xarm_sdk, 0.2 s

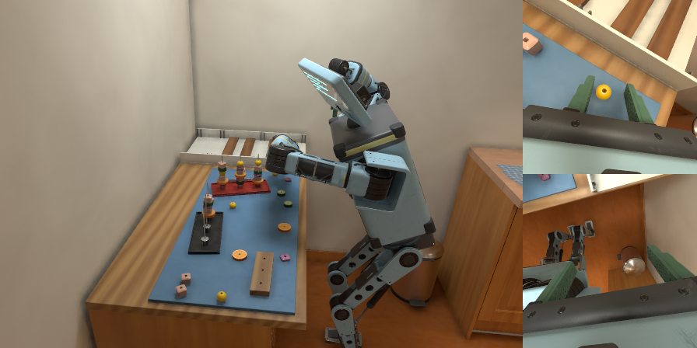R 157 -396 1195, 0 0 -100, 1 -100 0, 110. L 414 -265 952, 23 -67 -71, -94 -33 1, 47. Base. Camera 339 1461 1761, 8 -89 -45, -99 -10 2
right.set_servo_cartesian([157.2, -395.7, 1195.1, 179.9, -0.1, 0.3])
right.set_gripper_position(850)
left.set_servo_cartesian([413.6, -264.7, 952.0, 179.5, -45.1, -70.2])
left.set_gripper_position(362)
base.move(0.0, 0.0, 0.0)

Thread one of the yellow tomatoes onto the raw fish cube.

right.set_servo_cartesian([157.4, -395.8, 1195.1, 179.9, -0.1, 0.3])
left.set_servo_cartesian([414.3, -263.8, 951.7, 179.5, -45.0, -70.2])
base.move(-0.1, 0.0, 0.0)
